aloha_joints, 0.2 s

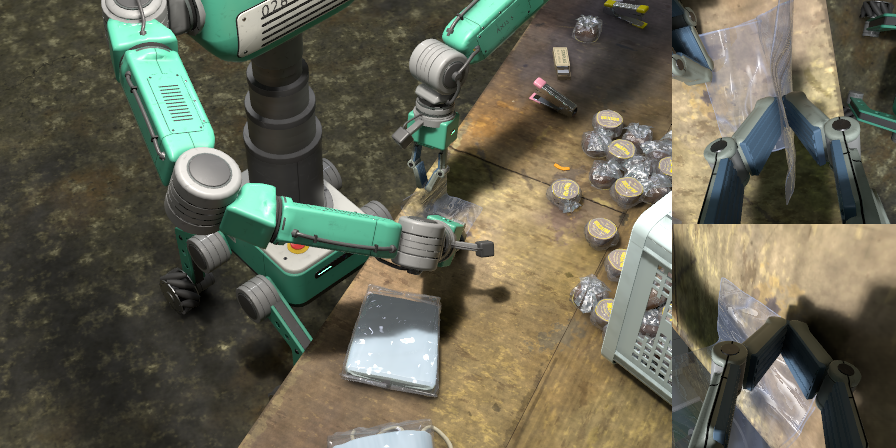R joints 82 24 76 75 -43 -53 9, 530 -25 14, -24 69 -68, 23 -64 -73, 0. L joints 101 15 72 108 -95 -60 24, 441 -17 79, 15 -22 -96, -94 -34 -7, 3. Torso joints 228. Base. Camera 1380 -970 1464, -52 42 -74, 65 76 -3
[1.762, 0.261, 1.255, 1.884, -1.656, -1.042, 0.417, 0.03, 1.433, 0.414, 1.323, 1.309, -0.755, -0.931, 0.151, 0.00, 0.228, 0.000, 0.000, 0.000]

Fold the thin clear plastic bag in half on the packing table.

[1.705, 0.300, 1.301, 1.775, -1.461, -1.042, 0.222, 0.00, 1.431, 0.413, 1.321, 1.308, -0.757, -0.930, 0.150, 0.00, 0.228, 0.000, 0.000, 0.000]
